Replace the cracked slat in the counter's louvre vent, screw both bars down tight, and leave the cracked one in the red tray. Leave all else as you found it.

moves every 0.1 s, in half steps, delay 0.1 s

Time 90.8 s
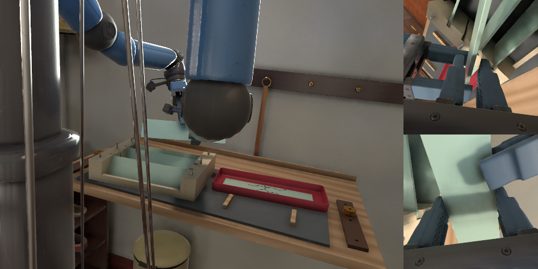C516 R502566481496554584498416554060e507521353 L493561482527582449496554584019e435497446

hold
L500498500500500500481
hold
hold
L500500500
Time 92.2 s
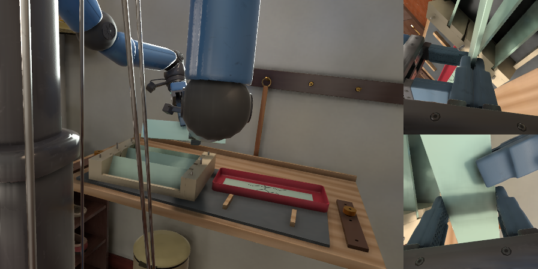C516 R502566481496554584498416554060e507521353 L493561482527581449496554584004e435497446

R499498499
hold
R499498499500498500517
hold
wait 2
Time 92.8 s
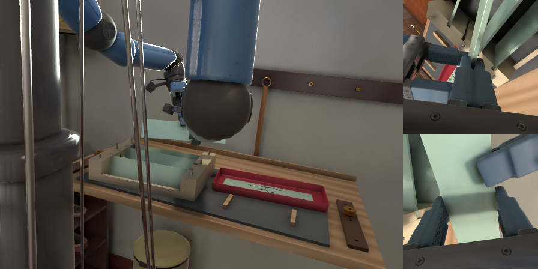C516 R502566481496555584497416554060e507521353 L493561482527581449496554584004e435497446

hold
hold
R499498496
R500492486
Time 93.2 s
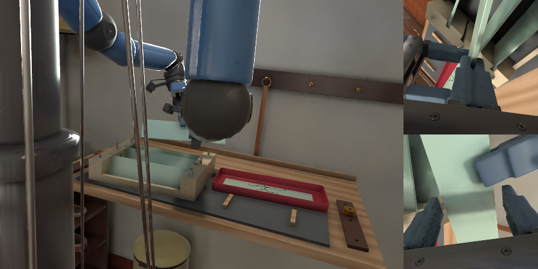C516 R502565481496554584497416554077e507521353 L493561482527582449496554584004e435497446

R501484473
R502476460
R502472455
R501474462
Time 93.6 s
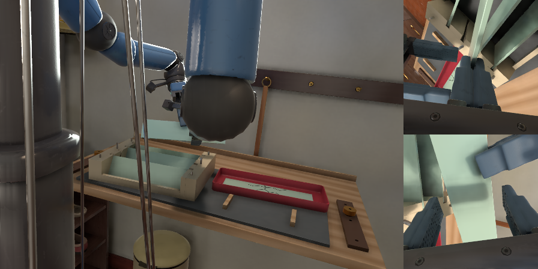C516 R502561473496555584497416554077e507519345 L493561482527582449496554584004e435497446

R501482473
R500490486
hold
R500500500
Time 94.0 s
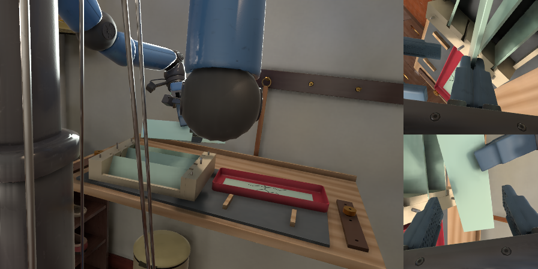C516 R502558470496554584497416554077e507518341 L493561482527582449496554584004e435497446

hold
R504500499 L494500497500502500500
R525496497 L472504492501514501500
R551490497 L445512488503528500500
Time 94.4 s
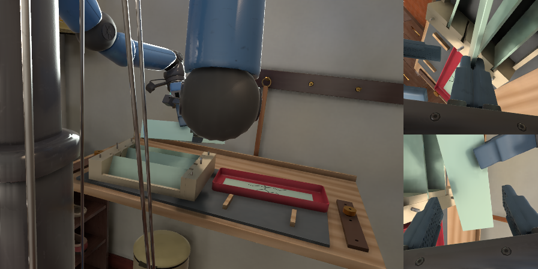C516 R503558470496554584497416554077e507518341 L491561481526582448498554584004e435497445

R575488495 L426524484504536499500
R590488494499498499500 L425534482506536500500
R596494494494492494500 L449540489503528503500
R598504495490486490500 L480540497501518504500
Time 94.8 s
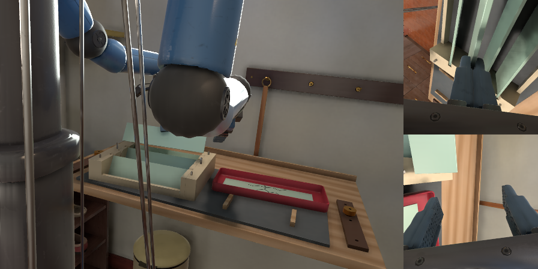C516 R520556468495555583496417555077e498518343 L477568478513584447519551584004e430502442

R598518492483478486500 L497524500
R597528489476470482500
R595532489474466480500 L501500501501500501500
R592534486473466479500
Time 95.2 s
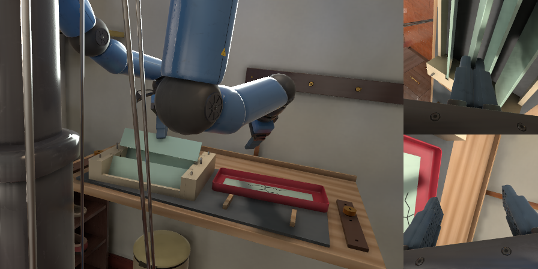C516 R542560466487567573476426563077e497522359 L475572478508584446523551583004e431501443

R592534481472466478500
R592534478472466478477
R592534472473466479500
R592534464473466479500
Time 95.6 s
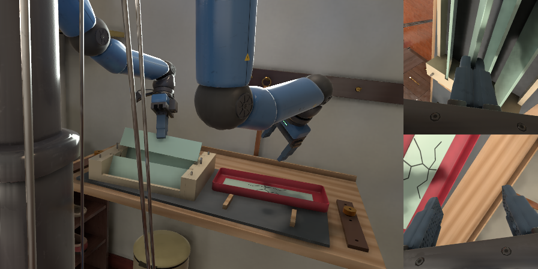C516 R564569461481584551445448565077e515522379 L475572478508584447523550583004e431500443

R590534457473466479500
R587532451473468479500
R583530444473468479500
R582528440474468480500
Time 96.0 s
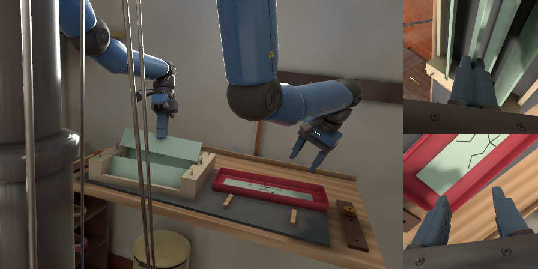C516 R582575452484594531425468558054e525520385 L476572478508584447523550583004e431500443

R581528437474468480500
R580530438476468479500
R579534440476468479500
R573540446479472482500
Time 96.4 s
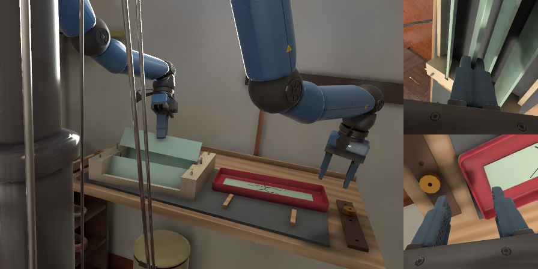C516 R602583437494600508408491539054e538515390 L476572478508584447523550583004e431500443

R549544464484482487500
R524544481491490492500
R508528494
R501508499
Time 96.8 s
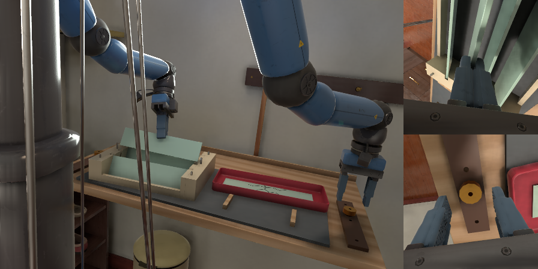C516 R609591432499600500405499530054e542513392 L476572478508584447523550583004e431500443

hold
hold
hold
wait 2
R500502503
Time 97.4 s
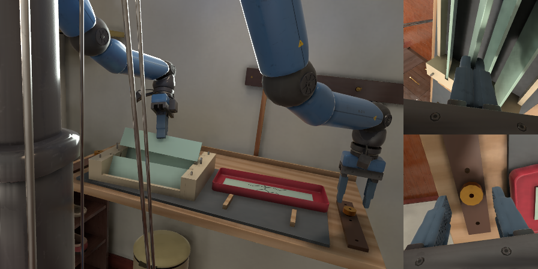C516 R609591432500600500405500530054e542513392 L476572478508584447523550583004e431500443

hold
hold
hold
L499504496
L497508494
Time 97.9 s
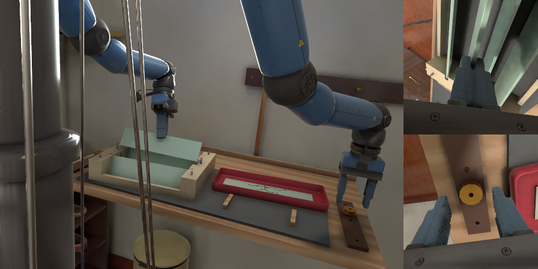C516 R609592432500600500405500530054e542513392 L475572478508584447523550583004e431501443

L497508494
L499508496
L501506496
L504502496
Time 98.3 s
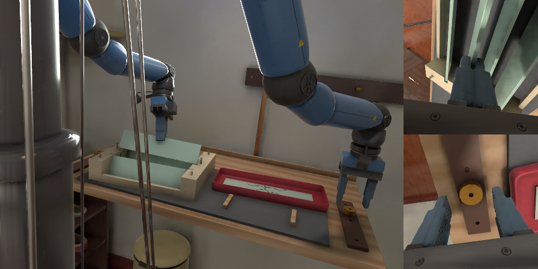C516 R609592432500600500405500530054e542513392 L475574477508584447523551583004e431501443

L503502497
L499506496499498499500
L497508494499496496500
L497508494500498494500
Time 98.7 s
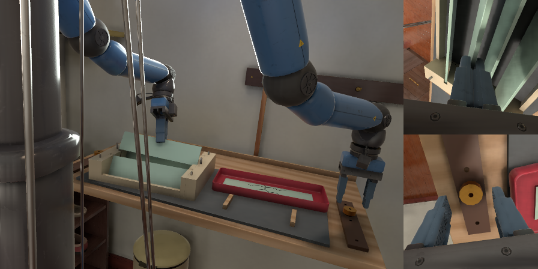C516 R609592432500600500405500530054e542513392 L475575476508584446523551583004e431501442

L499506496
hold
hold
L500498500
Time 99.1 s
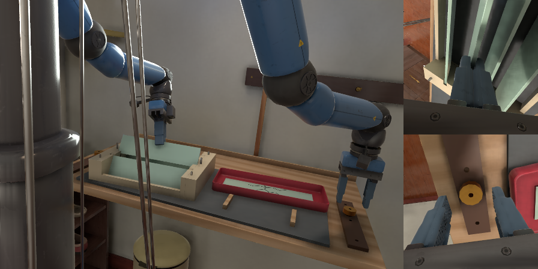C516 R609592432500600500405500530054e542513392 L475577475511584447523550583004e430502441

L500502497
L497518489
L494536477
L493544473
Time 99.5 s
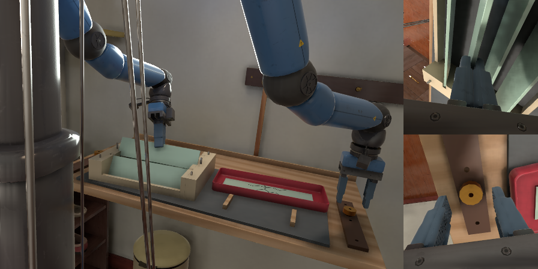C516 R609592432500600500405500530054e542513392 L474581473511584446523550583004e430503440

L493542476
L496530482
L497518489500500500514
L499510493
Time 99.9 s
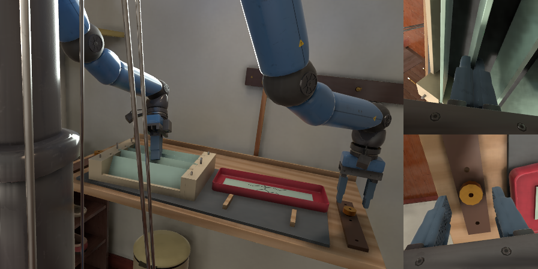C516 R609592432500600500405500530054e542513392 L473587469511584447523550583004e429505439

hold
hold
hold
hold
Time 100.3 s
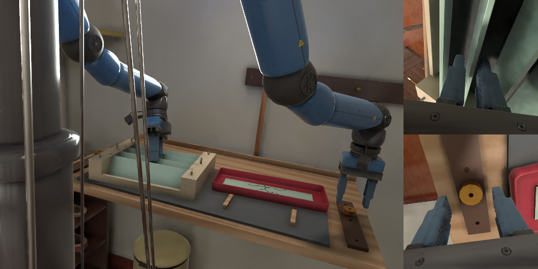C516 R609592432500600500405500530054e542513392 L473588469511584446523550583018e429505438

hold
hold
L502478513
L503456525500496500500
L488454538503484506500
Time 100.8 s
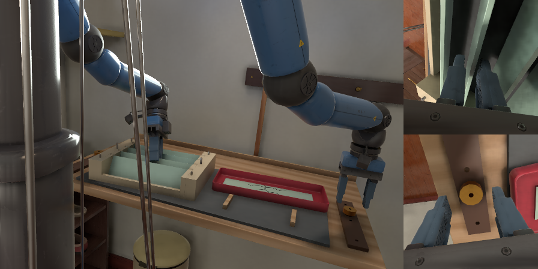C516 R609592432500600500405500530054e542513392 L473587470511584446523550583018e429505439

L465462541509470511500
R499498499 L440478544514454517500
L421496543516442521500
R499498499 L411504542517438522500
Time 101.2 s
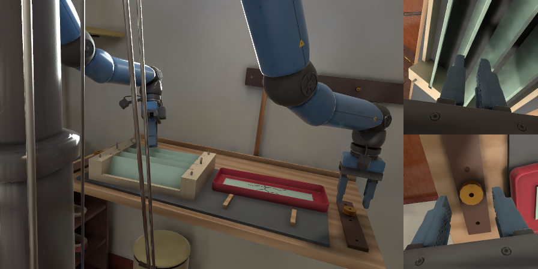C516 R609592432500600500405500530054e542513392 L464579480516589457494544590018e419511433

L410506543517438522535
L411510545517438522500
L411512545519438524500
L411514542519438524500
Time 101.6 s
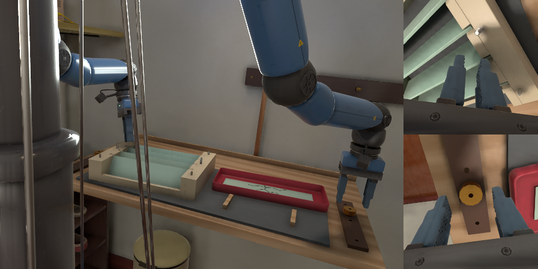C516 R609591432500600500405500530054e542513392 L447580488517595475451530582018e412515428

L408516542519438524500
L410522540517440522500
L418532537516444521500
L444540526511462514500
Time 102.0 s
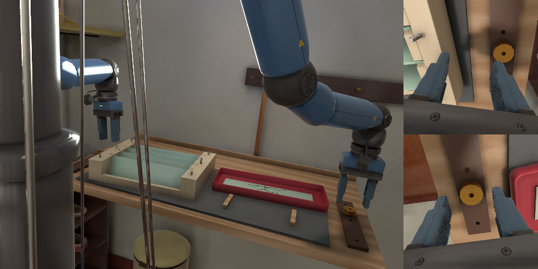C516 R609592432500600500405500530054e542513392 L424585499505600496412507548053e406517423

L470540513506482508500
L489526506501492504500
L499508501501498501500
hold
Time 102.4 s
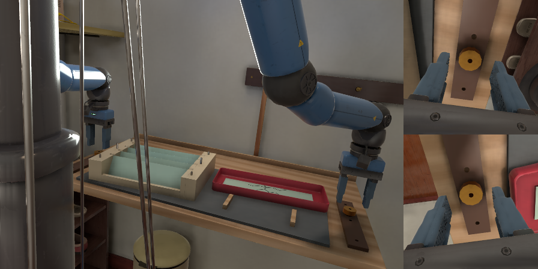C516 R609592432500600500405500530054e542513392 L418591502500600500406500535053e406517424

hold
R500512500 L501512499
R500528500 L500528500
R500534500 L501534501
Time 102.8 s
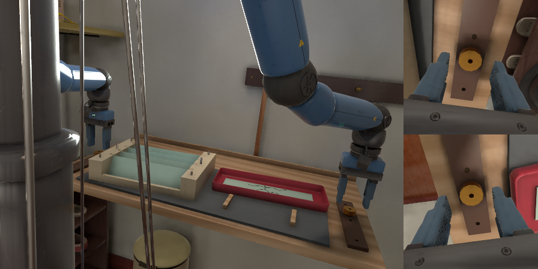C516 R609594432500600500405500530054e543512393 L418593501500600500406500535053e406517425

R501532501 L501532501
R501530501 L500530500
R500528500 L499526499
R500516500 L499516499
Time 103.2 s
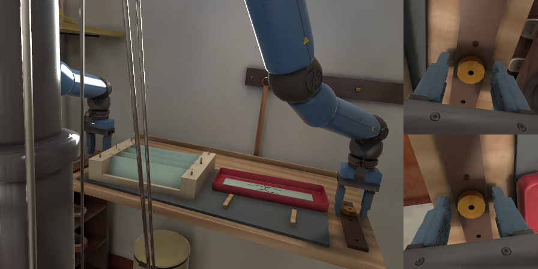C516 R609601432500600500405500530054e546510395 L419601502500600500406500535053e406516427

hold
hold
R499500499500502500460 L500498500500500500460
R499500499500502500460 L500498500500500500460
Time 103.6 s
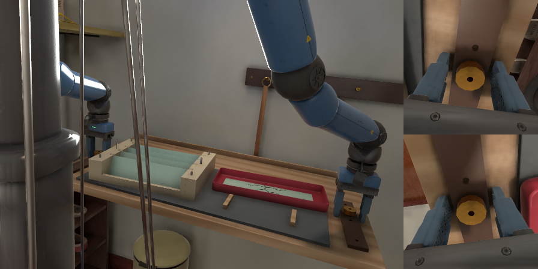C516 R609602432500600500405500531054e547510395 L418602502500600500406500535053e406516427

R500498500500500500460 L500500500500500500460
hold
R500500500500500500460 L500500500500500500460
R500500500500500500490 L500498500500500500490
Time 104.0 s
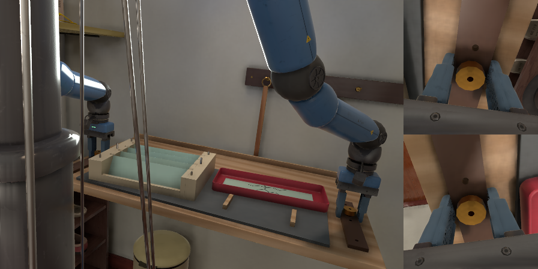C516 R609602432500600500405500531042e547510395 L418602502500600500406500535042e406516427

R500500500500500500490 L500498500500500500490
R500500500500500500490 L500498500500500500490
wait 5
R500484500 L501486499
R500464500 L501470499
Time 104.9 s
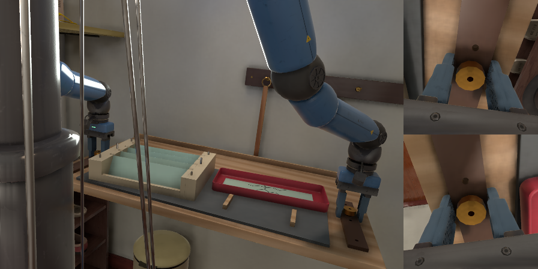C516 R609601432500600500405500531042e546511394 L419601501500600500406500535042e406516427

R496436501 L500448500
R484416504 L503428497
R455426515 L517422486500496500500
R425450528500498500500 L535428476500494500500
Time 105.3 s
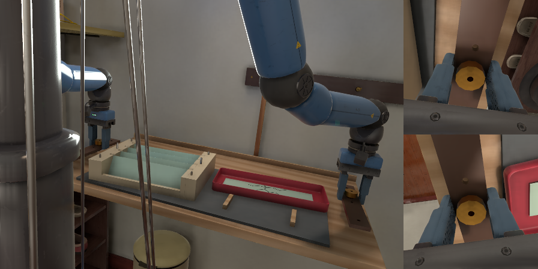C516 R605586434500600500405500531042e538515391 L420587500500600500406500534042e406518422

R408472536 L553442466500492500500
R403484539 L562454460500490500500
R401490540499498501500 L553468466497490500500
R400492539 L539478474499494499500
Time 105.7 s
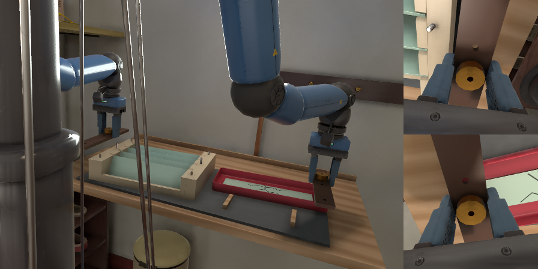C516 R584582442501600500405501530042e525520388 L432577493500600500404500527042e408519416

R400492539501498501500 L521488487
R400490539501498501500
R401488540
R401490540
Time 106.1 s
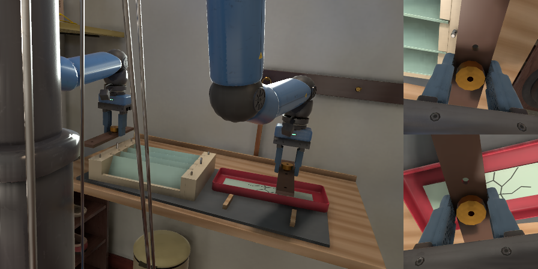C516 R562580451501600500404501529042e516522385 L435576491500600500404500527042e409520415

R400492539499498501500
R401490540 L501498499499498501500
R403490539501498501500
R401490538 L499496499500500500500
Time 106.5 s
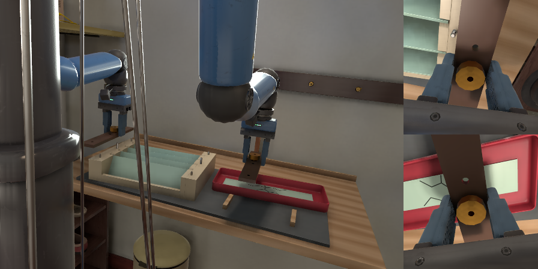C516 R541578460501600500404501528042e512522385 L435576491500600500403500526042e409520416

R400490539
R403490539500498500500 L499498499
R420492533
R441492526
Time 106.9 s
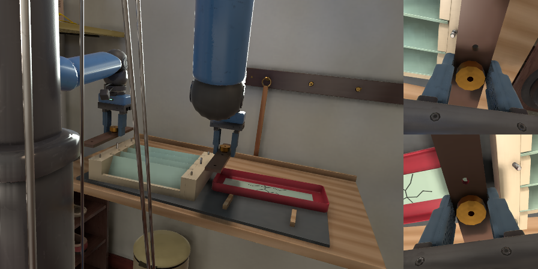C516 R522576467501600500404501527042e509522387 L435576491500600500403500526042e409520415

R468496513
R490498504
hold
hold
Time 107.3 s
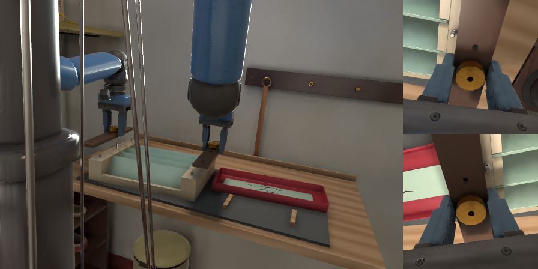C516 R516576469501600500404500527042e508521390 L435576491500600500403500526042e409520415

hold
hold
R480498503 L518500493
R460500506 L537504486
R465504505 L532506487
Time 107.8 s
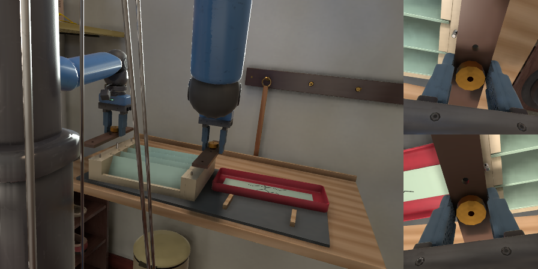C516 R515576470500600500404500527042e508521390 L436576491500600500403500526042e409520415

R477508503 L520508491
R490510502 L510510496
R497510500 L503512500
R500512500 L500514500
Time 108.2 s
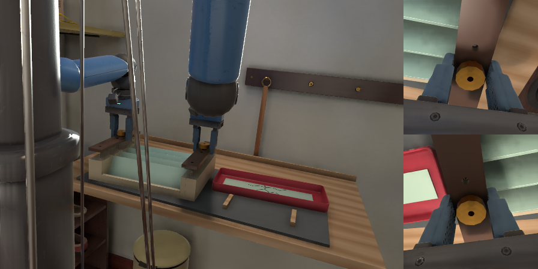C516 R509578471501600500404501527042e507521391 L442579489500600500403500526042e410520415

R500516497 L499516499
R500520497 L500518497
R500524497499500501500 L500520497
R500514497 L499512499
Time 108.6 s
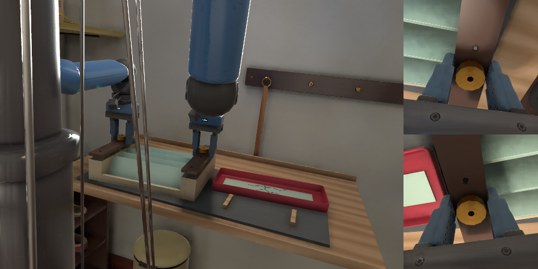C516 R509582471500600500404500527042e507521391 L442583489500600500403500526042e411520415

L499504499
hold
R500498497500500500500
R500500497500500500510 L500500497500500500510
R499500499500500500508 L500500497500502500508
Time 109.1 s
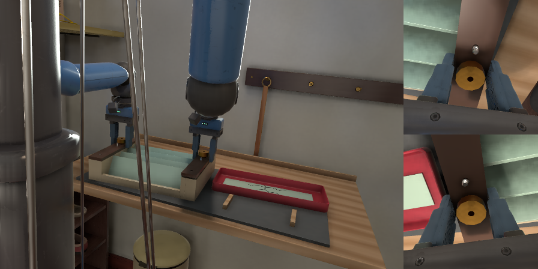C516 R509584471500600500404500527042e507521391 L442584489500600500403500526042e410519415

hold
L500500500500500500500
hold
R500498497
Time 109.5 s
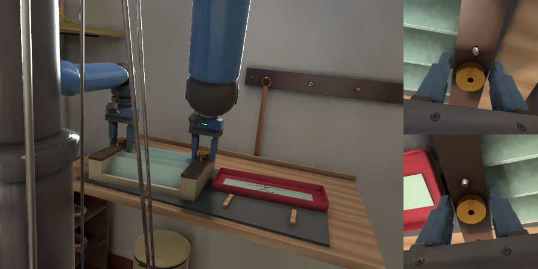C516 R509584471500600500404500527050e507521391 L442584489500600500404500527050e411519415

L500498500
R500492500 L500490500
R499486501 L500482500
L500486500
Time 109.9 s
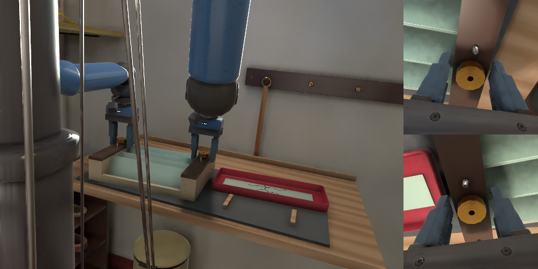C516 R509583470500600500404500527050e507521391 L442583489500600500404500527050e411519415

R499496499
hold
R500500500500500500460 L500500500500500500460
R500500500500500500460 L500500500500500500460
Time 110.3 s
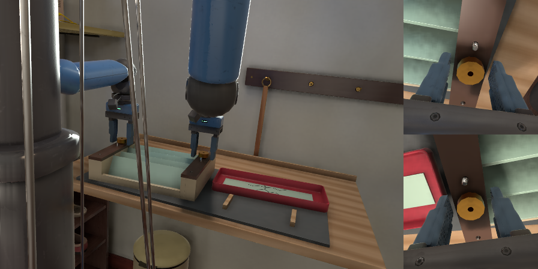C516 R509582470500600500404500527050e507521391 L442582489500600500404500527050e411519415

R500498500500500500460 L500498500500500500460
R500498500500500500460 L500498500500500500460
R500500500500500500468 L500500500500500500468
hold
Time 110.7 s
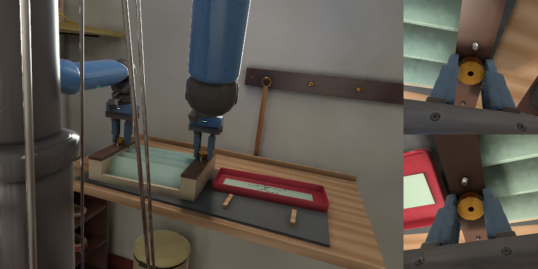C516 R509582471500600500404500527031e507521391 L442582489500600500404500527031e411519415

hold
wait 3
R500494500500488500500 L500494500500490500500
R500488500500470500500 L500488500500476500500
R500484500500446500500 L501486499500456500500
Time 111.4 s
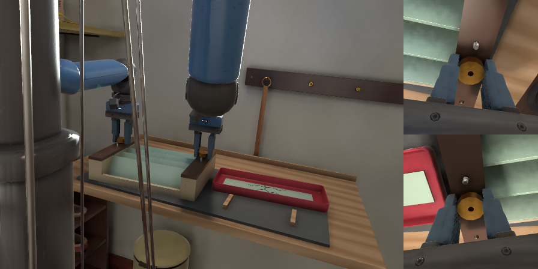C516 R509581471500600500402500520031e507521391 L442581489500600500402500521031e411519415

R501484499500424500500 L500484497500436500500
R500482497500412500500 L499482499500424500500
R499484499500408500500 L499482499500418500500
R499490496500406500500 L499490496500416500500
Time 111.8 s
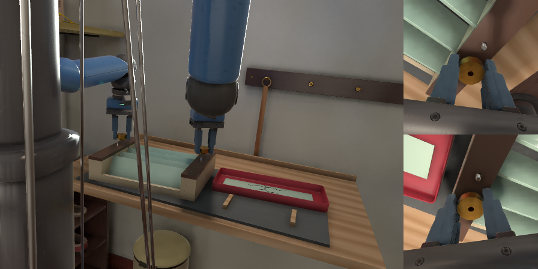C516 R509577470500600500411500454031e507521390 L441577489500600500407500464031e410520415

R499496493500404500500 L499496493500416500500
R498500490500404500500 L498500490500416500500
R497500489500404500500 L498500490500416500500
R497500489500404500500 L497500489500416500500
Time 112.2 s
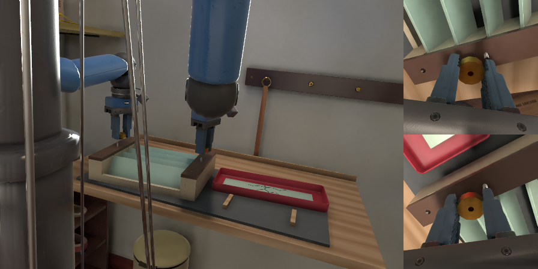C516 R508577469500600500464500407031e507521389 L441577487500600500447500415031e410520413

R498500490500406500500 L497500489500414500500
R498500490500406500500 L497500489500414500500
R498500490500404500500 L497500492500416500500
R498500490500404500500 L497500492500416500500
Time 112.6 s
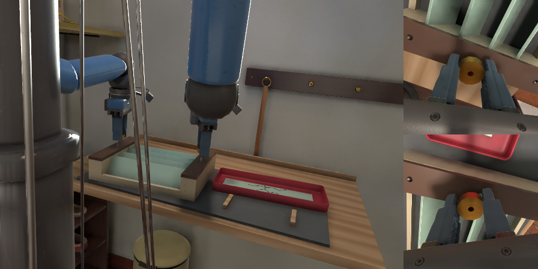C516 R508577466500600500535500406031e507522387 L440577485500600500509500400031e409521411

R497500489500406500500 L497500489500416500500
R497500489500406500500 L497500489501418501500
R497500492501412501500 L497500492501424501500
R499500493501430501500 L499500493500440500500
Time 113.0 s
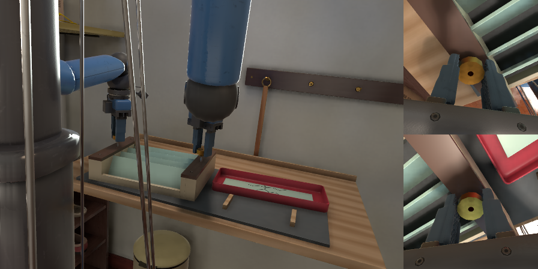C516 R508577464500600500587500451031e507522384 L440577483500600500565500424031e408521409

R500500494500450500500 L499500496500460500500
R500500497500474500500 L499500499500480500500
hold
L500498500
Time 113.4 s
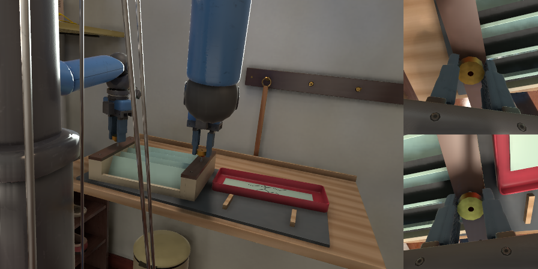C516 R507577464500600500596500473031e506522384 L440578482500600500578500438031e408521409

L500498500500500500500
R500500500
R500504500 L501504499
R500508503 L501510499
R500512503 L500512500
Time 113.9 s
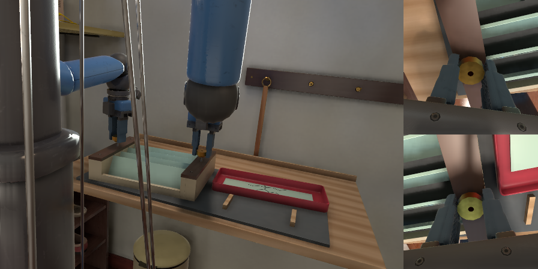C516 R508579464500600500596500473031e506522384 L440579482500600500578500438031e408521409

R500512500 L500512500
R500510497 L499512499
R500510500500506500500 L499508499501506499500
R500506500499544499500 L499504499501544499500
